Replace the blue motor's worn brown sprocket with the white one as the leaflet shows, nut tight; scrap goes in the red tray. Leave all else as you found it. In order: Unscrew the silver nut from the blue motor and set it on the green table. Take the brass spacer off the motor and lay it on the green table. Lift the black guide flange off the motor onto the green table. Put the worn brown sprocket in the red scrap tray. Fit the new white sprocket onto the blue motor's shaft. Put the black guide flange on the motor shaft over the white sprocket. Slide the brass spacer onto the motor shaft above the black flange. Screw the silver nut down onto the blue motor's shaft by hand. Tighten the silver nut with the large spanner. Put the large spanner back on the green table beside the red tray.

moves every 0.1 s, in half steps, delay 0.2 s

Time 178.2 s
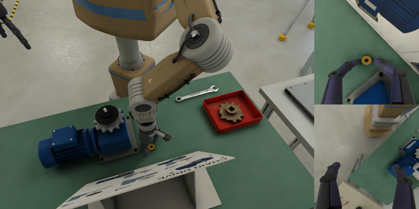C550 R367595404500600500584500446126t500426646i500574647e342519450 L483675338500600501451501413038t500527646i500473646e522567341

hold
L502502502t500495500i500505500
Li500504500
Lt500493498i500509497
Lt500481493i500527489
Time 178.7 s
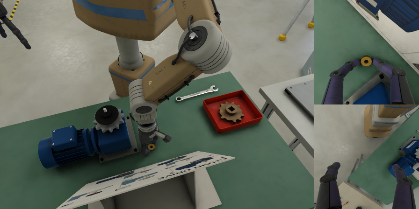C550 R367595404500600500584500446126t500426646i500574647e342519450 L483676338500600500451500413030t500523646i500477646e521568341

Lt500477490i500531485
L502498504t500481493i500525490
L502484504t500482493i500523490
L499464506t500484494i500522491
L492434513t500490497i500515495
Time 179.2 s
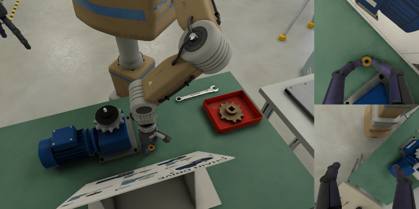C550 R367595404500600500584500446126t500426646i500574647e342519450 L483677338500600500451500413020t500519645i500483645e522568341

L483412522t500500501i500502500
L472406535t500511504i500485506
L458410545e467452492
L470444533t500507502
L490480513
